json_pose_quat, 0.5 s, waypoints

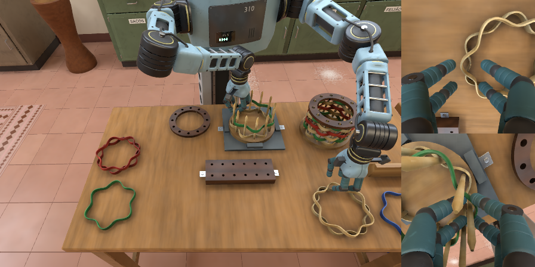R 242 -21 87, 0 -1 -100, -67 -74 1, 3, tips 18 -9 130, 19 10 130, -19 11 130, -19 -9 130. L 614 200 63, 0 0 -100, 98 -21 0, 33, tips 19 25 131, 19 -24 131, -19 -24 131, -19 24 131. Base. Camera 894 -263 742, -64 9 -76, 20 98 -5
{"right": {"position": [0.242, -0.021, 0.087], "rotation": [0.005, 0.933, -0.361, 0.001], "gripper": 0.003, "thumb": [0.018, -0.009, 0.130], "index": [0.019, 0.010, 0.130], "middle": [-0.019, 0.011, 0.130], "ring": [-0.019, -0.009, 0.130]}, "left": {"position": [0.614, 0.200, 0.063], "rotation": [0.003, 0.777, 0.629, 0.000], "gripper": 0.033, "thumb": [0.019, 0.025, 0.131], "index": [0.019, -0.024, 0.131], "middle": [-0.019, -0.024, 0.131], "ring": [-0.019, 0.024, 0.131]}, "base": [0.000, 0.000, 0.000]}

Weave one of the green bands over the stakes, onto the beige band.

{"right": {"position": [0.243, -0.020, 0.063], "rotation": [0.014, 0.932, -0.361, -0.004], "gripper": 0.000, "thumb": [0.020, 0.005, 0.123], "index": [0.017, -0.014, 0.117], "middle": [-0.021, -0.011, 0.118], "ring": [-0.021, 0.013, 0.118]}, "left": {"position": [0.614, 0.199, 0.063]}}
